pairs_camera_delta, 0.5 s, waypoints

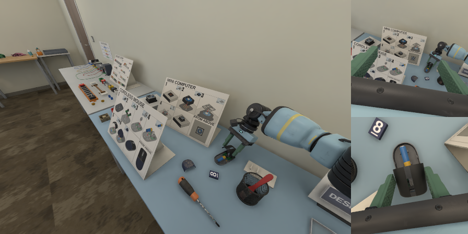R 265 154 608, -40 82 41, -40 -56 73, 54. L -198 -118 105, 49 -23 84, 84 37 -40, 110. Base. Camera 551, 0 -80 -60

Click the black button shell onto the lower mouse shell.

R: position x=-1 y=+10 z=+4 rotation rx=+0.0 ry=-3.1 rz=-2.3 grip=-2 | L: position x=+0 y=+0 z=+0
